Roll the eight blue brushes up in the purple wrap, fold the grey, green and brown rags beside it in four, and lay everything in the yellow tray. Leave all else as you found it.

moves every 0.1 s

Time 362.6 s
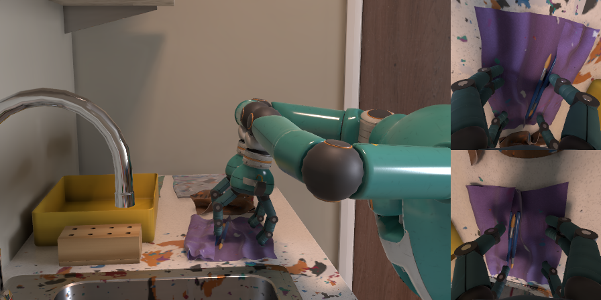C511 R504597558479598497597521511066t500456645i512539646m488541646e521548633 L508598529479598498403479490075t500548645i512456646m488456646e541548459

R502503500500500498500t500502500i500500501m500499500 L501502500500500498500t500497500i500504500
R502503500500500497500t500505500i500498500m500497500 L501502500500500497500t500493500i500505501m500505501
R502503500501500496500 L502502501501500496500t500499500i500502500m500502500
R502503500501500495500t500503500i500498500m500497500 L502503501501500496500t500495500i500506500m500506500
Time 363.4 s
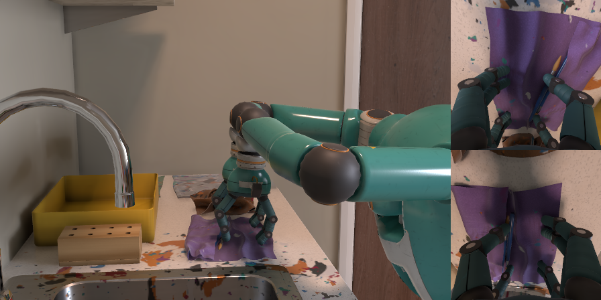C511 R506598558493600499599507511051t500465645i512533647m488533646e521550632 L510599529493600499401493490054t500537646i512467646m488467646e540550460

R502503500501500495500t500512498i500490499m500491499 L501502500501500494500t500495500
R502503500501500496500t500507499i500495499m500495500 L501501500500500497500t500499500i500501500m500501500
R502504501501500497500t500506500i500497500m500497500 L501501500500500499500t500495499i500504500m500504500
Rt500498502i500505501m500504501 Lt500497500i500501500m500502500
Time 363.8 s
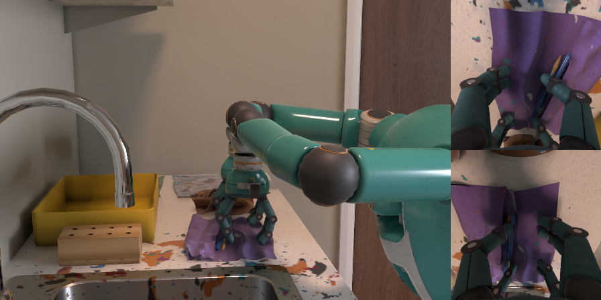C511 R506597558496600499599504511040t500469645i512526646m488527646e520550631 L510600529498600500401498489046t500532645i512470646m488470646e539551461

R499500500500500500500 Lt500493499i500505499m500505499
Rt500498501 L499500500t500489497i500509498m500509498
Ri500502500 Lt500488497i500510498m500510498
Lt500490498i500509499m500508499
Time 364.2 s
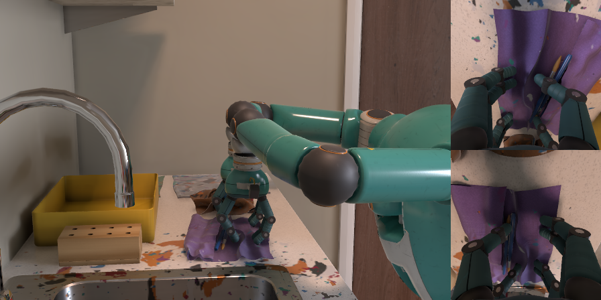C511 R506597558496600499599504511046t500467646i512531647m488530647e520550631 L510600529498600500401498489025t500521643i512478645m488479645e539551461

Lt500493499i500507499m500507499
Lt500513503i500490502m500489502
Lm500488502
Li500489502
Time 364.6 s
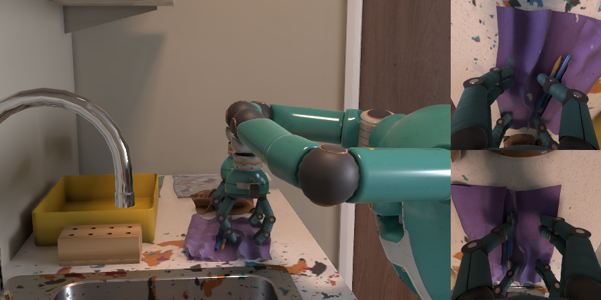C511 R506597558496600499599504511046t500467646i512531647m488530647e520550631 L510600529497600500401497489041t500530645i512472646m488472646e539551461

Rt500501500
Lt500501500
hold
Rt500501499
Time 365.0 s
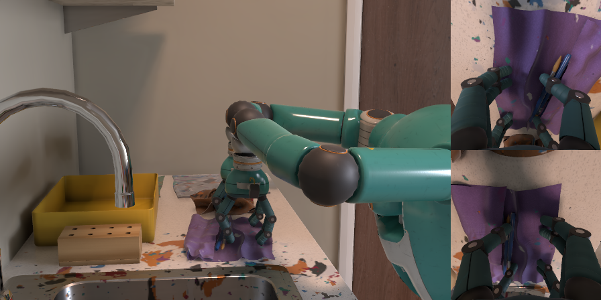C511 R506597558496600499599504511046t500468646i512531647m488530647e520550631 L510600529497600500401497489045t500532645i512470647m488470646e539551461

Li500499500
hold
hold
Li500499500
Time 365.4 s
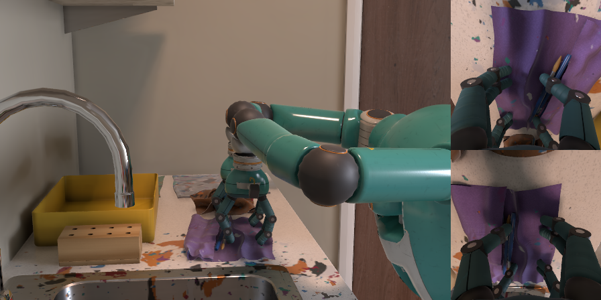C511 R506597558496600499599504511045t500468645i512531647m488530647e520550631 L510600529497600500401497489045t500532645i512469647m488470646e539551461

Lt500497500i500503500m500503500
R500498500 L500499500t500498500i500502500m500501500
R500495500 Lt500494499i500505499m500504499
R500494500 L500498500t500499500i500501500m500500501
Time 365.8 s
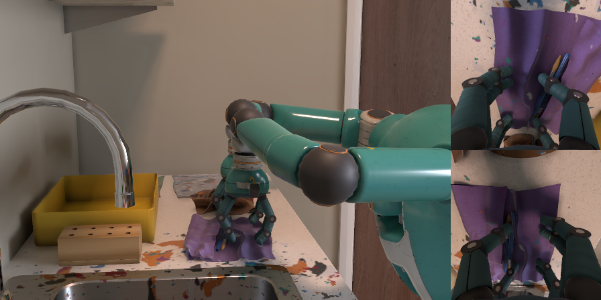C511 R506596558496600499599504511045t500468645i512531647m488530647e520550631 L510599529498600500401497489039t500528645i512472646m488472646e539550461

R501494500t500502501i500496500m500496500 L500497500t500495499i500504499m500504500
R505496501t500504501i500495500m500495500 L501498500t500499501i500501501m500501501
R509499501t500504500i500495500 L502499500t500497500i500502500m500503500
R511501501500500499500t500503499i500497499 L503500500t500501500i500500501m500501500
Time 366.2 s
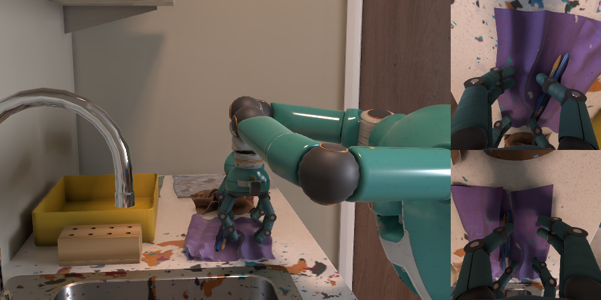C511 R509595558497600499599504511037t500472646i512526647m488526647e521549631 L511598529497600500401497489035t500526645i512474646m488474647e540550461

R511501501t500502500i500499500 L502500501500500499500t500501500
R507503501501500499500
R503504500 L501501500
R501505499 L500502500
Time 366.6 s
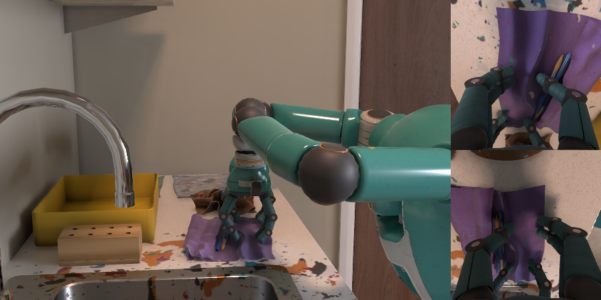C511 R511596559498600500599502511035t500473646i512526647m488526647e521549631 L511599529498600500401498489036t500527645i512474647m488474647e539550461

R500506500 L500503500
R500506500
R500505500 L500502500
hold
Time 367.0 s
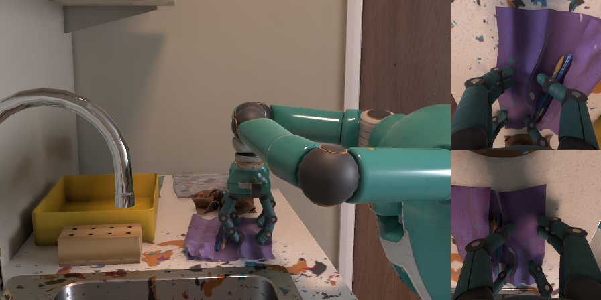C511 R511598559498600500599502511035t500473646i512526647m488526647e521551631 L511600529498600500401498489036t500527645i512474647m488474647e539551461

hold
hold
hold
Li500500499
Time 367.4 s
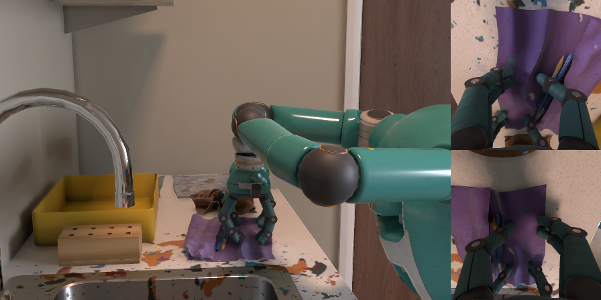C511 R511598559498600500599502511035t500473646i512526647m488526647e521551631 L511600529498600500401498489036t500527645i512474647m488474647e539551461

hold
R500501500 L500501500
R500502500 L500502500
R500503500 L500503500m500499500
hold
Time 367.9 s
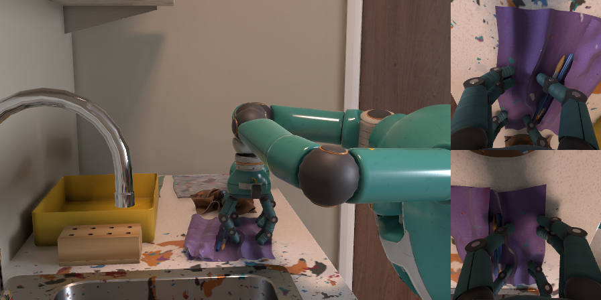C511 R511599559498600500599502511035t500473646i512526646m488525647e521551631 L511600529498600500401498489035t500527645i512474646m488475646e539551461

R499503500t500497500i500503500m500503500 Lt500503501i500497501m500496501
R497503500m500504500 L498502500t500503500
R496502500t500495500i500507500m500507500 L497502500t500504500i500494501m500493501
R496502500m500507501 L497502499i500494501m500493501
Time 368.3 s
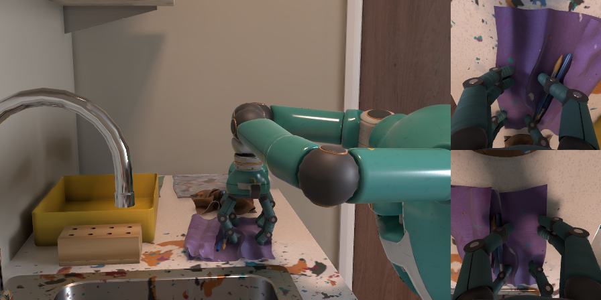C511 R511599558498600500599502511040t500471645i512528646m488528646e520551631 L511600529499600500401499489040t500530646i512472646m488473646e539551461

R496502500t500493500i500509501m500509501 L497502499t500504500i500492501m500491500
R497502500500500500500t500492500i500509500m500509500 L498502500i500493501m500492500
R497502500t500489500i500511500m500511500 L498502500t500504500i500491500m500491500
R497502500t500492500m500509500 L497502500m500493500
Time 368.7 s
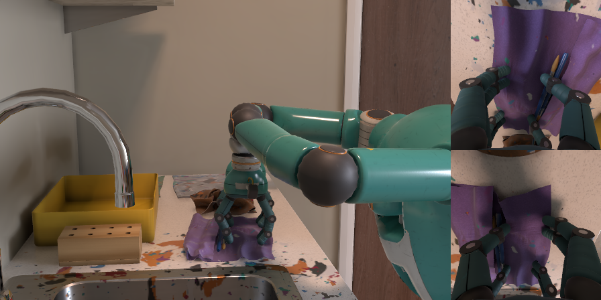C511 R509599558498600500599502511055t500464645i512536646m488536646e520551631 L510600529499600500401499489051t500533645i512467646m488464646e539551461

R497502500i500509500m500510500 L497502500t500504500i500491500m500493500
R497502500t500499500i500507500 L498502500i500493500
R497502500t500497500i500508500m500508500 L498502499t500505500i500492500m500494500
R497502500i500506501 L498502499i500494501
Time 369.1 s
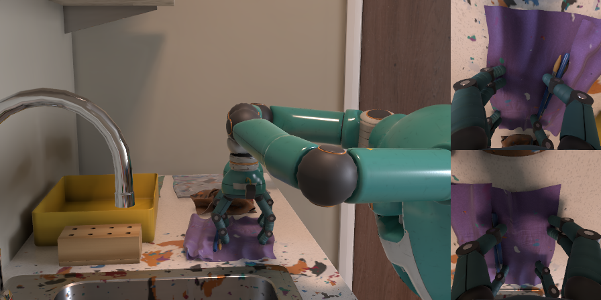C511 R508599558498600500599502511068t500459645i512544646m488545646e520551631 L508600529499600500401499489062t500538645i512459646m488458646e539551461

R497502499500500500500t500495500i500507501m500507500 L498502500t500505500i500493501m500494501
R497502499m500505500 L498502500m500496501
R497502500t500495500i500506500m500503500 L498503500t500504500i500492500m500496500
R496502500m500498500 L498503500
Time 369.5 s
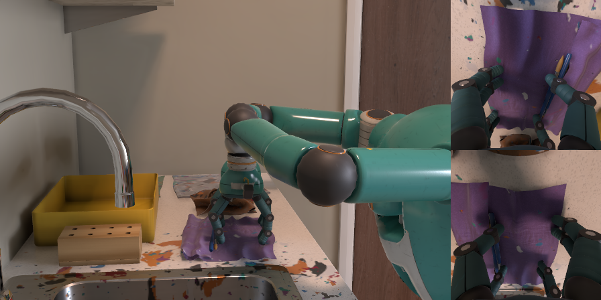C511 R507599558499600500599501511079t500454645i512550646m488551646e520551630 L507600529499600500401499490071t500542645i512455647m488454647e539551462

R496502500t500495500i500506500m500499500 L497502499t500504500i500492500m500496500
R497502500t500496500 L498502499500500500500
R497502499t500494500i500505500m500503501 L498502500t500505500i500492500m500496500
R497502499500500500500 L498502500m500498500
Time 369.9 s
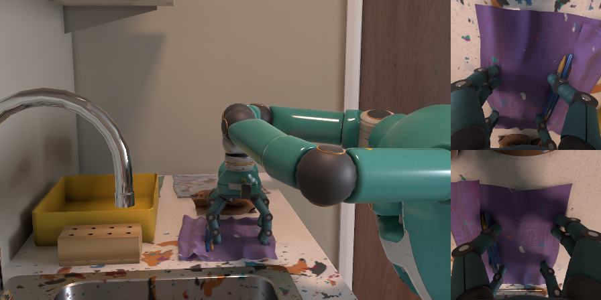C511 R505599558499600500599501511087t500449645i512556646m488551646e520552630 L506600529499600500401499490080t500546645i512449646m488450647e539551462

R496502500t500494500i500505500m500506501 L497502499t500505500i500495500m500496500
R497502500t500496500i500502500 L497502499
R497502499t500495500m500507500 L497502499t500504500i500496500m500496500
R497503499i500499500 Lt500503500i500498500
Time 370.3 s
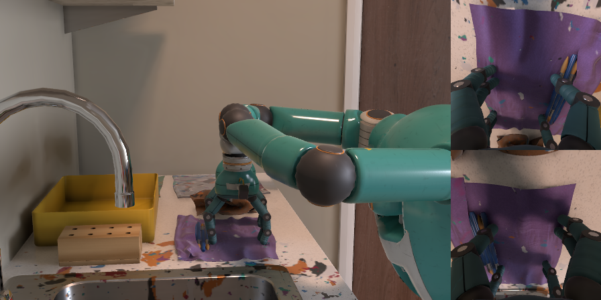C511 R504599558499600500599501511098t500444645i512559646m488557647e520552629 L505600529499600500401499490089t500551646i512444646m488446646e539551463

R497503500m500504499 L498502500
R498502500 Li500501500m500500499
Rt500499500i500498501m500501500 Li500503500m500501500
Rm500500501 Li500504500m500502500
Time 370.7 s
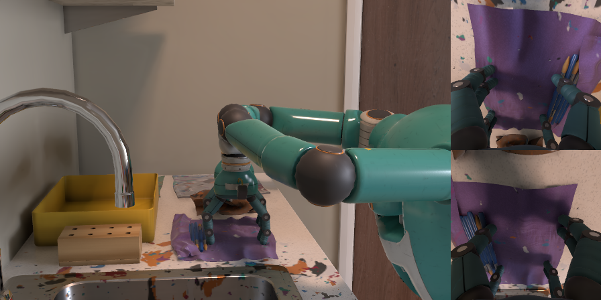C511 R503599558499600500599501511102t500442645i512560646m488561646e520552629 L505600529499600500401499490092t500552646i512443646m488445646e538551463

Rt500499500i500497501m500499500 Li500504501m500503501
Rm500498500 Li500505501
Rt500503501i500496501m500498501 Lm500503501
Rt500508501i500493501m500495501 Li500505500m500503500
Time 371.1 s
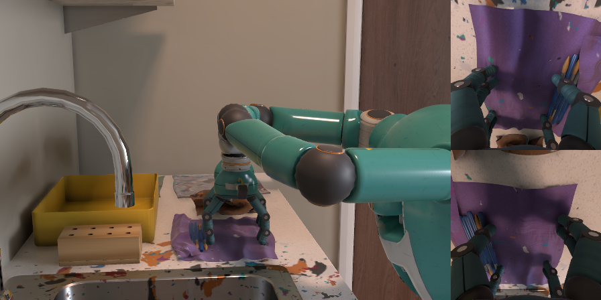C511 R503599558500600500599500511101t500441646i512560646m488560647e520552629 L505600529499600500401499490090t500553646i512446646m488446647e538551463

Rt500512501i500490501m500491501 Li500505500m500503500
Ri500491501m500491501 Lm500503500
hold
Rt500502499m500497500
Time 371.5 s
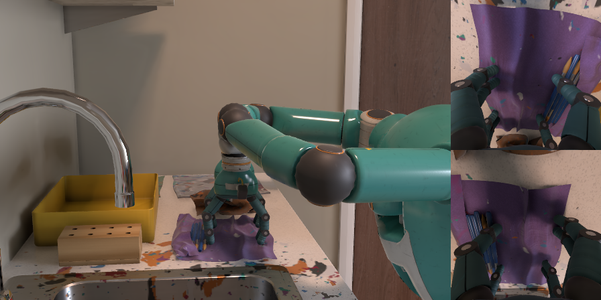C511 R503599558499600500599501511085t500451647i512553647m488554647e520552629 L505600529499600500401499490088t500553646i512449646m488448646e538551463

Rt500499500i500498500m500499500 Li500502501
hold
Rt500492499i500503499m500502499 Lm500502501
Rt500490499i500507499m500506499
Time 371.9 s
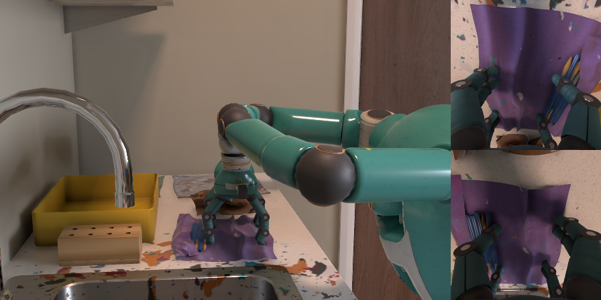C511 R503599558500600500599500511087t500449646i512553647m488553647e520552629 L505600529499600500401499490087t500553646i512449647m488449647e538551463

Rt500490499m500506499
Rt500495500i500506500m500506500 Lm500501500
R500502500i500504500 Li500501500
hold
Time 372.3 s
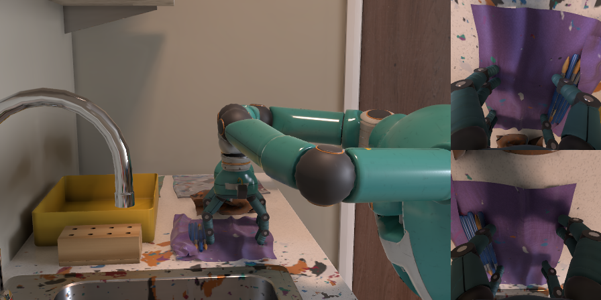C511 R503599558499600500599501511103t500441646i512560646m488560646e520552629 L505600529499600500401499490087t500553646i512449647m488449647e538551463

Ri500501500 Lm500500501
Rt500503500i500499501m500499500 Lt500499500i500502500m500501500
R500499500t500504500i500494501m500495500 L500500499t500497500i500503500m500503500
R500496500t500504500 L500497499t500499500i500501500m500500499
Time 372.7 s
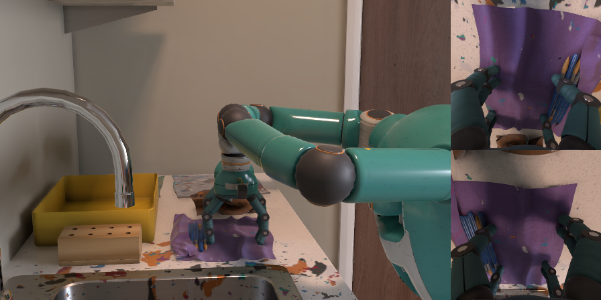C511 R503599558499600500599501511100t500443646i512560647m488559646e520552629 L505600529499600500401499490085t500552646i512450647m488449647e539551463

R501492500i500495500m500495500 L501492500m500501500
R501489500t500498500i500500499m500498500 L501489500t500499500i500502500m500502500
R496488500t500503501i500497501m500495501 L496488500t500496500i500504500m500505500
R489488500t500502500i500496500m500494500 L489488500t500495500m500504500
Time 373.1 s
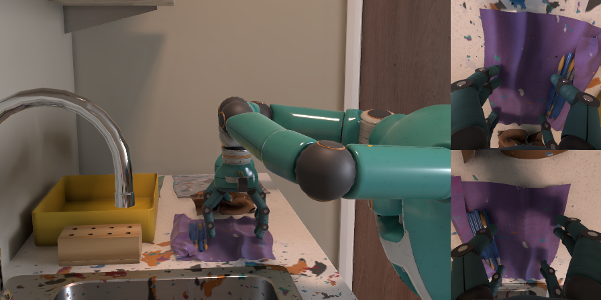C511 R503594558499600500599501511094t500444646i512555647m488555647e520550629 L504595528499600500401499489081t500550646i512452647m488452647e539549463

R483490499t500503500i500495500 L484489500t500497500
R480491499t500504500i500495500m500494500 L481491499t500502500
R479495499500500501500t500509500i500489500m500488500 L480495499499500501500t500494500i500509500m500509500
R478499499500500503500t500509500i500488500m500488500 L480499499499500502500t500490500i500511500m500511500
